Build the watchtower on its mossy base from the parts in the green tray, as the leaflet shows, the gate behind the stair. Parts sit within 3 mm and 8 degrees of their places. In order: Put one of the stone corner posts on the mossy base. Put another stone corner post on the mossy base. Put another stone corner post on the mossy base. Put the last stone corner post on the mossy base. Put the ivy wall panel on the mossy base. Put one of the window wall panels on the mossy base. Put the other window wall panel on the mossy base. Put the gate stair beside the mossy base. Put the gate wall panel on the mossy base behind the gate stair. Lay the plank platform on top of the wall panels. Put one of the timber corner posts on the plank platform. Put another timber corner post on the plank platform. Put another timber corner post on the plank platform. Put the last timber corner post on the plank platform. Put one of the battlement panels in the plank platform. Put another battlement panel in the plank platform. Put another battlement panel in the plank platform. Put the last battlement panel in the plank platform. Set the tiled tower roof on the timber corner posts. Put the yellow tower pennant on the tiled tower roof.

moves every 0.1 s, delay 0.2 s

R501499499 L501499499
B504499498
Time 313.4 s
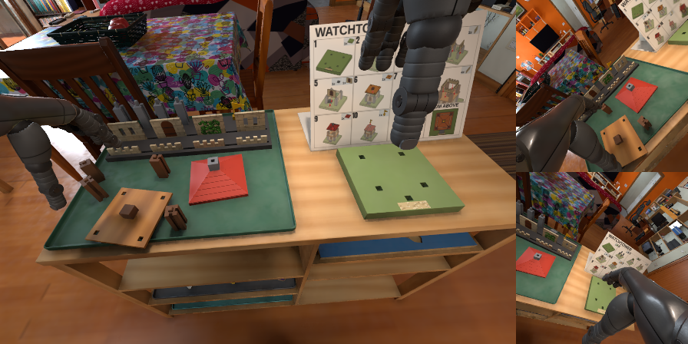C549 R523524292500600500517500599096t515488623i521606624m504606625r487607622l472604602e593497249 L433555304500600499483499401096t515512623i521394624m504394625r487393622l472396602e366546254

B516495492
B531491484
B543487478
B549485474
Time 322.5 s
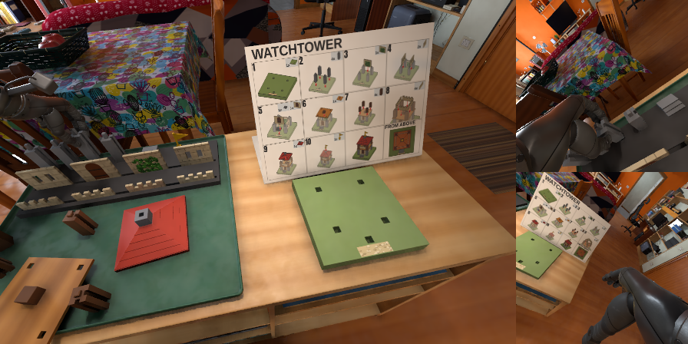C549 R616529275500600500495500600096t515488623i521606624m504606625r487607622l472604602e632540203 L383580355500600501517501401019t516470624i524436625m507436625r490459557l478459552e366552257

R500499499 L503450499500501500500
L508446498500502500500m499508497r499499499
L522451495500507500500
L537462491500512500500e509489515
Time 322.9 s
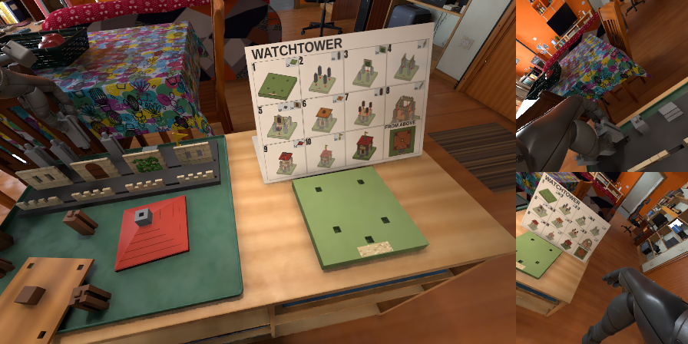C549 R616529275500600500495500600096t515488623i521606624m504606625r487607622l472604602e632540203 L384563355500600501516501401019t516470624i524436625m507436625r490458556l478458551e369549262

L550480488500515500500e506492510
Re500498498 L556495487500517500500e504497507
L558506487499518500500e504502506
L556508487500518500500
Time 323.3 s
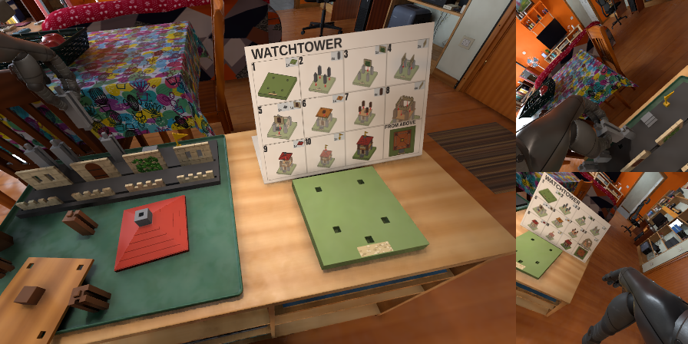C549 R616529275500600500495500600096t515488623i521606624m504606625r487607622l472604602e632540203 L402553351500600501496501400019t516470624i524436625m506436625r490458556l478458551e371546266

L557510487500518499500
L558511487500518499500
L557510487500518499500
L556509487500518500500e512500516
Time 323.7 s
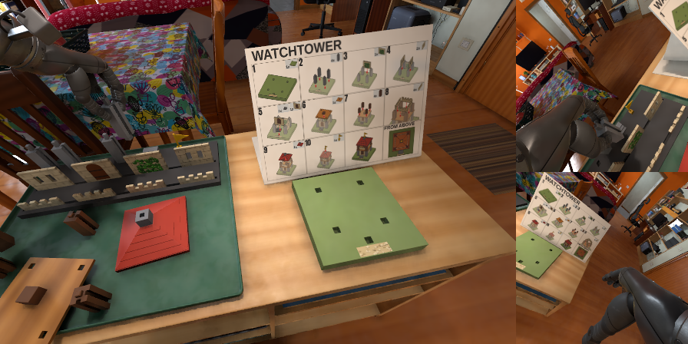C548 R616530275500600500495500600096t515488623i521606624m504606625r487607622l472604602e632540203 L423558347500600500474500404019t516470624i524436625m506436625r490458556l478458551e373548269

L557509487500518500500
L557509487500518499500
L557510487500518499500
L557509487500518499500
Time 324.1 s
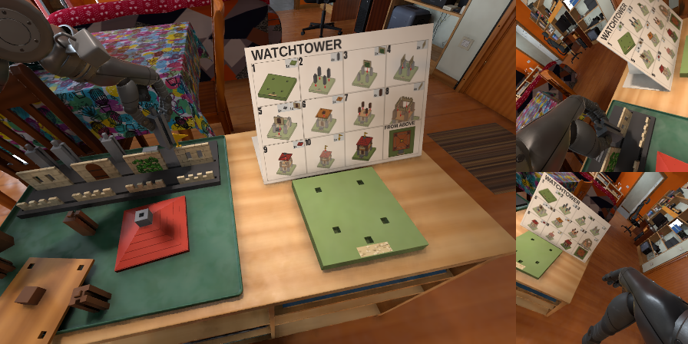C548 R616530275500600500495500600096t515488623i521606624m504606625r487607622l472604602e632540203 L449563341500600500447500415019t516470624i524436625m506436625r490458556l478458551e380549278

L557509487500518500500
L556509487500518500500e528503524
L557509487500518499500e531502524
L557509487500518499500e534503523
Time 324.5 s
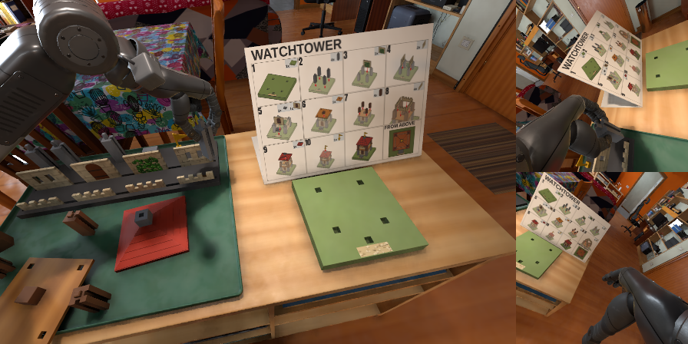C548 R616530275500600500495500600096t515488623i521606624m504606625r487607622l472604602e632540203 L470566336500600500430500429019t516470624i524436625m506436625r490458556l478458551e388550285

L556509487500518499500
L555509487501518500500
L556510487501518500500
L556510487500518499500
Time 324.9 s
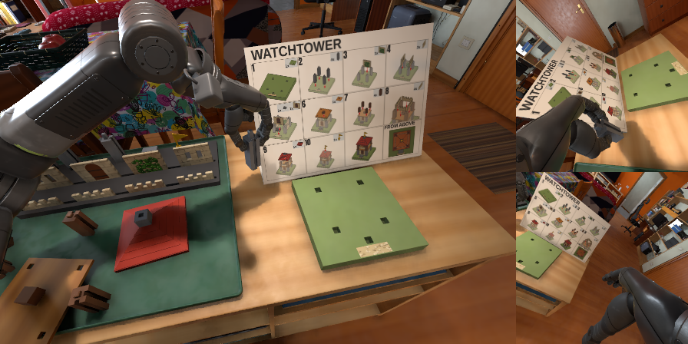C548 R616530275500600500495500600096t515488623i521606624m504606625r487607622l472604602e632540203 L494570331501600500414501449019t516470624i524436625m506436625r490458556l478458551e402551295

L554511487500517499500e544505514
L550512488500516499500e542504511
L538512491501512499500
L526512493501508499500
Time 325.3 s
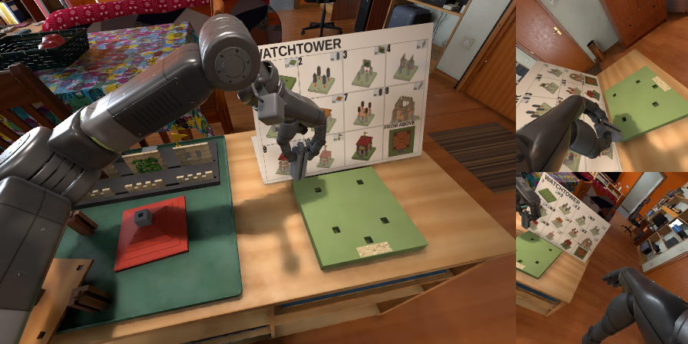C548 R616530275500600500495500600096t515488623i521606624m504606625r487607622l472604602e632540202 L516575326501600500404500472019t516470624i524436625m506436625r490458556l478458551e420554302

L511507496501504500500
L503502498500502500500
hold
L499499500500500499500
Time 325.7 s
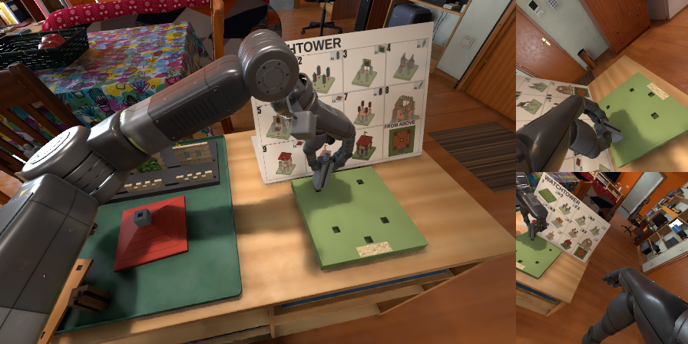C549 R616530275500600500495500600096t515488623i521606624m504606625r487607622l472604602e631540202 L526579324501600501402501483019t516470624i524436625m506436625r490458556l478458551e430555304

Lt500484495r500499500
hold
Lr500502501
Lt501484495
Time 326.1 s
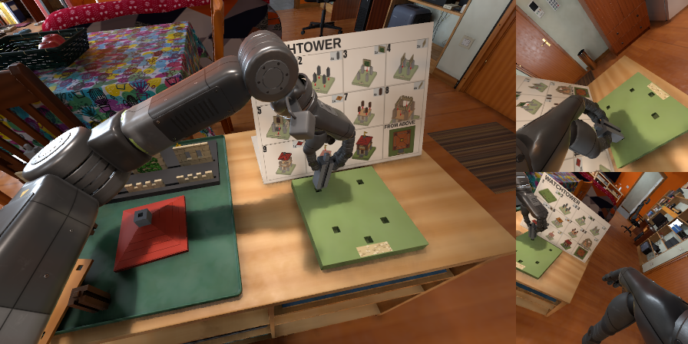C549 R616530275500600500495500600096t515488623i521606624m504606625r487607622l472604602e632540203 L526579324501600500401501483019t515470624i524436625m506436625r490457556l478458551e430556304

hold
Lr500502501
hold
Lr500502501
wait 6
L498499499
hold
hold
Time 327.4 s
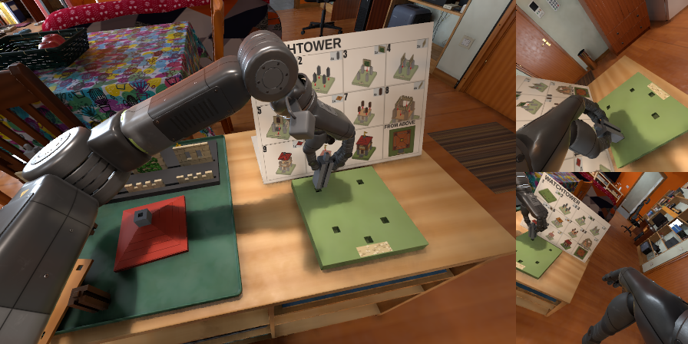C549 R616530275500600500495500600096t515488623i521606624m504606625r487607622l472604602e632540202 L526579324501600500402501483019t515470624i524436625m506436625r490462558l478458551e430556304

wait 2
L499500499500500499500
L499501499
L498503499
L498504499
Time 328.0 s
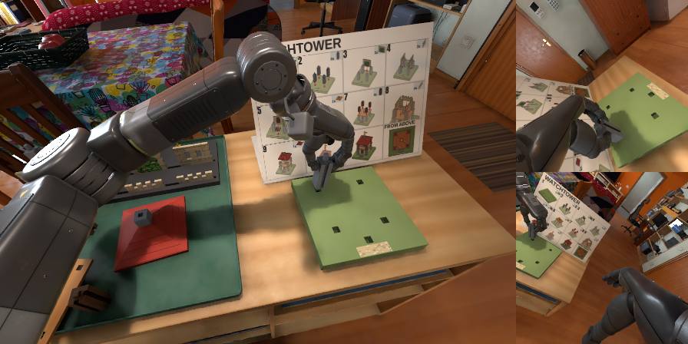C549 R616530275500600500495500600096t515488623i521606624m504606625r487607622l472604602e631540203 L526580324502600500402502483019t515470624i524436625m506436625r490462558l478458551e429556304

L499505499
L499505499
L499505499
L499505499
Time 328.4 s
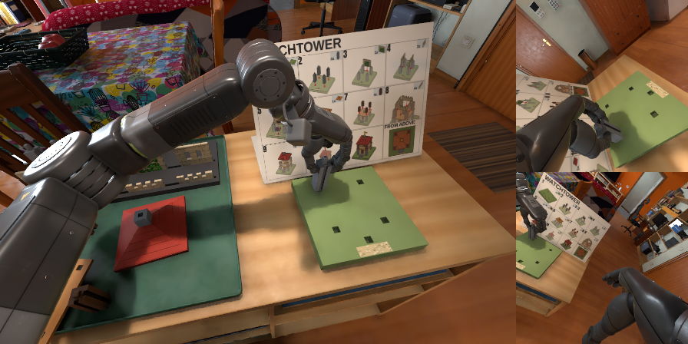C549 R616530275500600500495500600096t515488623i521606624m504606625r487607622l472604602e632540203 L526582324502600500402502483019t515470624i524436625m506436625r490462558l478458551e429557304

L499505499
L499504499
hold
hold
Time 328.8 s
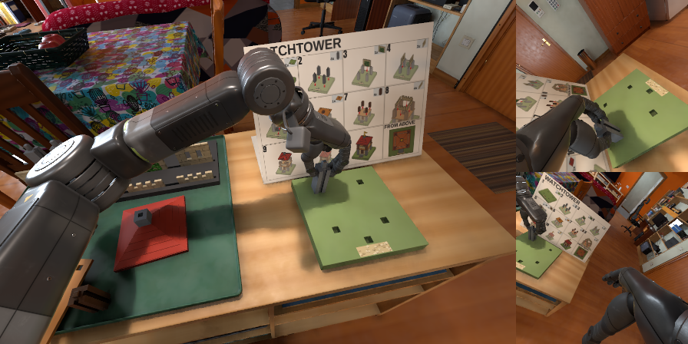C549 R616530275500600500495500600096t515488623i521606624m504606625r487607622l472604602e631540203 L526584324502600500402502483019t515470624i524436625m506436625r490462558l478458551e428559303

Lt501491498i499505499m500505499
L499499500t500499500i500501500m500501500
L499498500t500501500i500499500m500499500
Lt500501500i500498500m500498500
L499497499t500502500i500498500m500498500
L499495499t500502500i500497500m500497500
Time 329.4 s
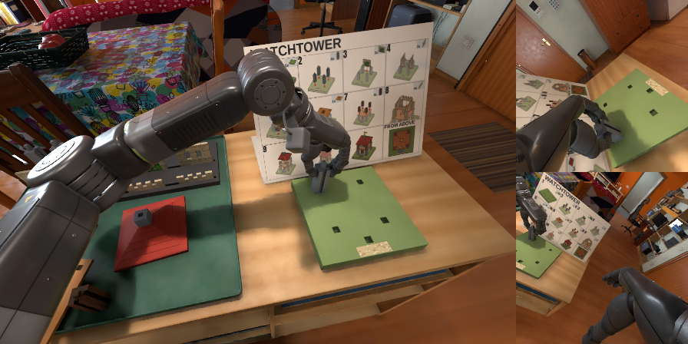C549 R616530275500600500495500600096t515488623i521606624m504606625r487607622l472604602e631540203 L526584324502600500402502483022t515472624i524435625m506434625r490462558l478458551e428559303

L499484499t500508500i500493500m500493500r500500502l500501501
L499471499r500499505l500501503
L495457500
L488450502l501502506
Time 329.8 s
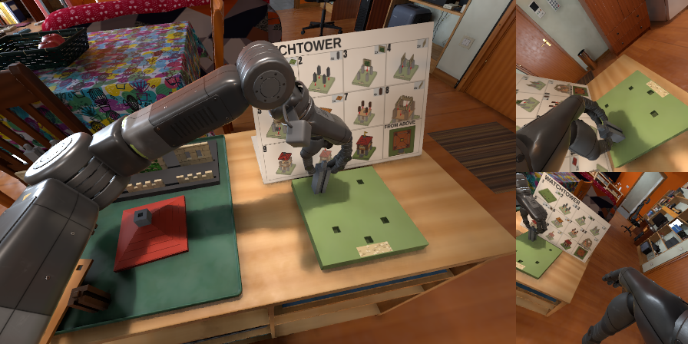C549 R616530275500600500495500600096t515488623i521606624m504606625r487607622l472604602e632540202 L526580324502600500402502483032t515476624i524429625m506429625r490462559l478459552e429558303

L473454506r500500502l501500503e488475498
L460466509r500500502l500500503
L449482513l500500502
L445495513r500499502l500500502
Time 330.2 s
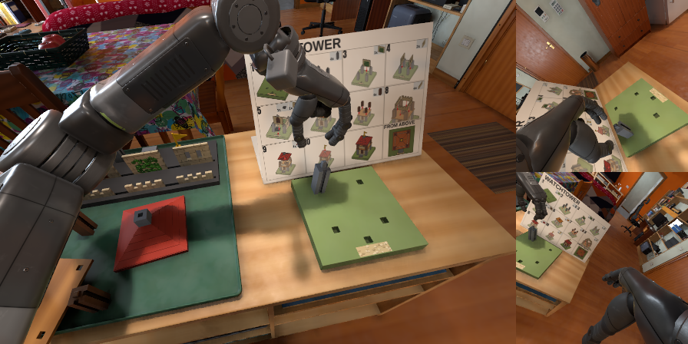C548 R616530275500600500495500600096t515488623i521606624m504606625r487607622l472604602e631540203 L518563326502600501402502483038t515480624i524426625m506426625r490461563l479460557e427549304

L444503514
L445505513500500501500l501500501
L444505513e465505485
L444505513
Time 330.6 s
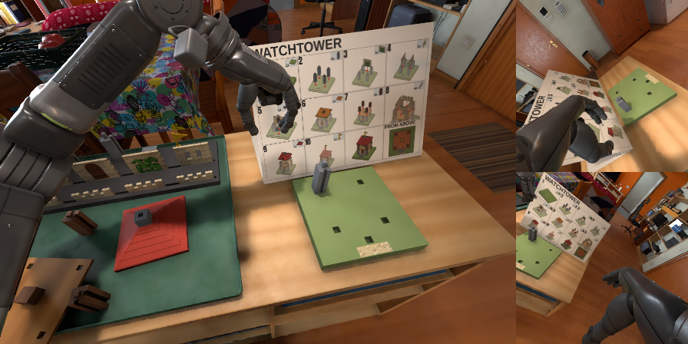C549 R616530275500600500495500600096t515488623i521606624m504606625r487607622l472604602e632540202 L497561332503600501402503483038t515480624i524426625m506426625r490460566l478460559e413549300

L443504514l500501500
L443505514499500501500
L444505513
L444505513
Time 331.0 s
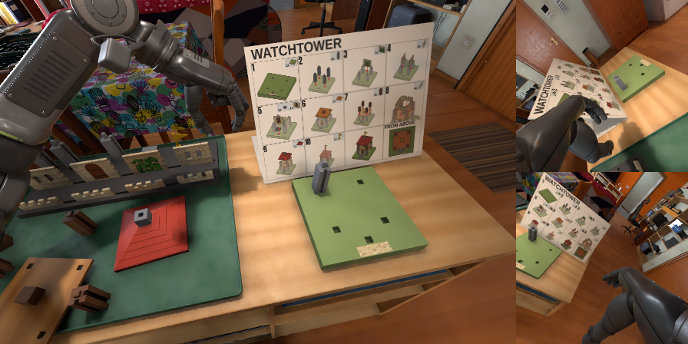C549 R616529275500600500495500600096t515488623i521606624m504606625r487607622l472604602e632540202 L474563337502600501402502483038t515480624i524426625m506426625r490460566l479461559e399552293

L444506513e480500485
L443505514
L444505513500500501500
L444505513
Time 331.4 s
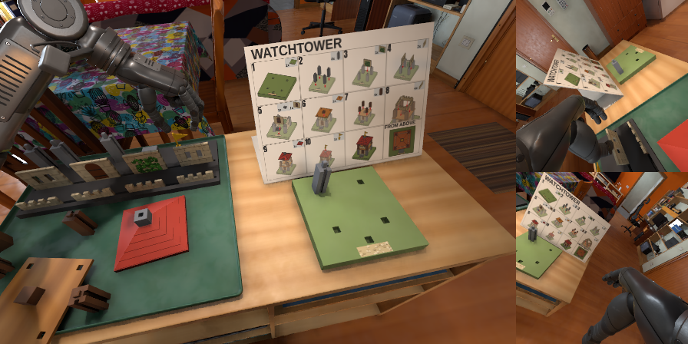C549 R616529275500600500495500600096t515488623i521606624m504606625r487607622l472604602e632540202 L451566343501600500402501483038t515480624i524426625m506426625r490460566l479461559e389554287

L445505514
L444505514500500501500
L444505513
L445505513e502490502
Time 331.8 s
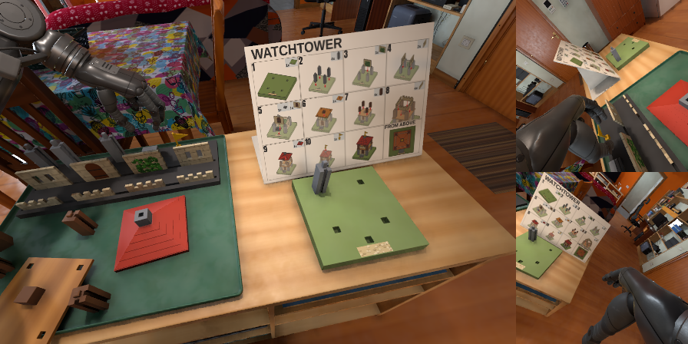C549 R616529275500600500495500600096t515488623i521606624m504606625r487607622l472604602e632540202 L428568349501600500402501483038t515480624i524426625m506426625r490460566l479461559e385554282

L447506513500500501500
L451507512
L463510509
L475510506
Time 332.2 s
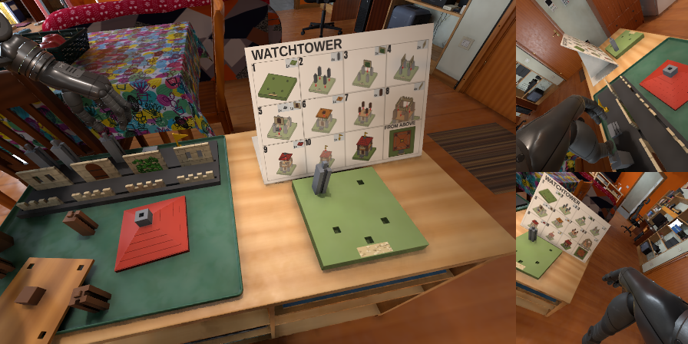C548 R616530275500600500495500600096t515488623i521606624m504606625r487607622l472604602e632540203 L404572355501600500402501483038t515480624i524426625m506426625r490460566l479461559e386550284

L488506502
hold
hold
hold
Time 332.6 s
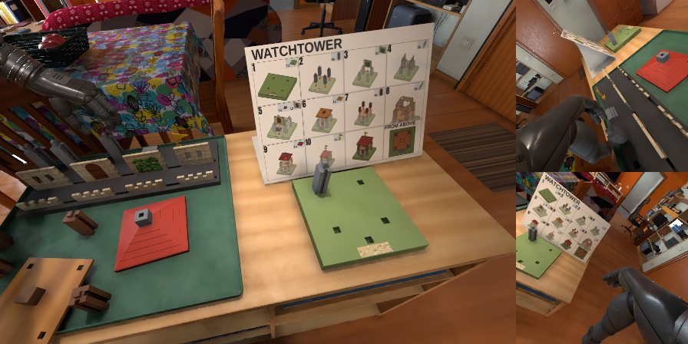C548 R616530275500600500495500600096t515488623i521606624m504606625r487607622l472604602e632540202 L397575357501600500401501483038t515480624i524426625m506426625r490460566l479461559e389549286

hold
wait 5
L501499499
hold
hold
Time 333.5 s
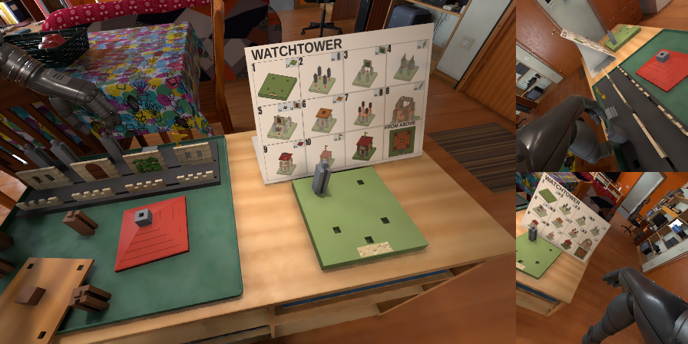C548 R616530275500600500495500600096t515488623i521606624m504606625r487607622l472604602e632540202 L397575357500600500402500483038t515480624i524426625m506426625r490460566l479461559e389549286

hold
L501510500
L503521501
L502527501
L501523500500500500500
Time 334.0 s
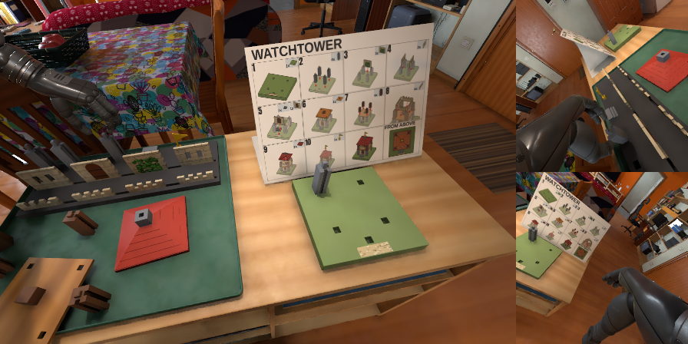C548 R616530275500600500495500600096t515488623i521606624m504606625r487607622l472604602e632540202 L398576357500600500402500483038t515480624i524426625m506426625r490460566l479461559e388549286

L500514499
hold
hold
hold
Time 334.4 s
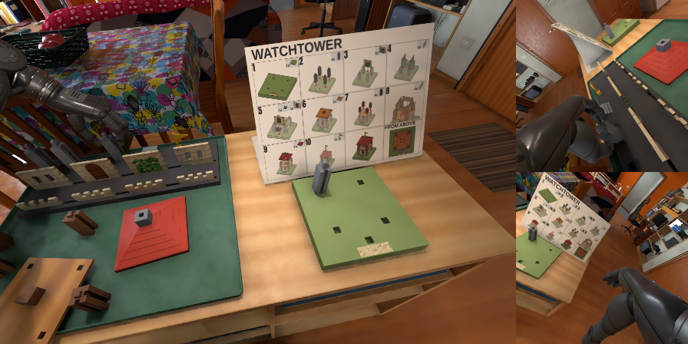C549 R616530275500600500495500600096t515488623i521606624m504606625r487607622l472604602e632540202 L398586358500600500402500483038t515480624i524426625m506426625r490460566l479461559e387554285

Lt500495500i500506500m500506500
Lt500489500i500511500m500512500
Lt500489500i500512500m500512500
Lt500491500i500506500m500506500
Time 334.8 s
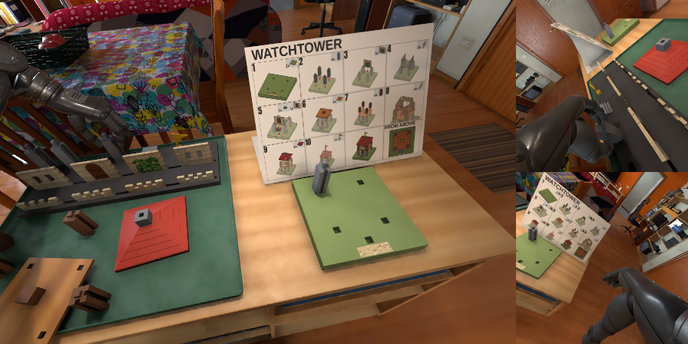C548 R616530275500600500495500600096t515488623i521606624m504606625r487607622l472604602e632540202 L398586358500600500402500483034t515478624i524429625m506429626r490460566l479461559e387555285

Lt501500500i500501500m500501499
Lt501493498i499503499m500504498r500500499l500500499
Lt502486495i499507497m500507496r500500497l501500497
Lt501481494i499509497m499509496
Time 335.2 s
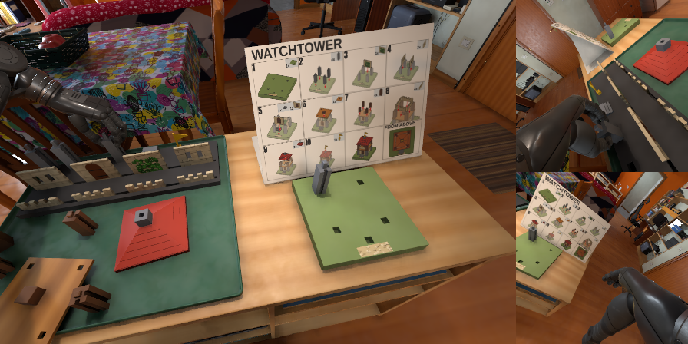C548 R616530275500600500495500600096t515488623i521606624m504606625r487607622l472604602e632540202 L398586358500600500402500483022t515473625i524436626m506436626r490460566l479461559e387555285

L500496499t501483494r500500497l501499497
L500490499t501482495i498509498m499509497r500500497l501499497
L500486499
L500485499r500500497l500500498
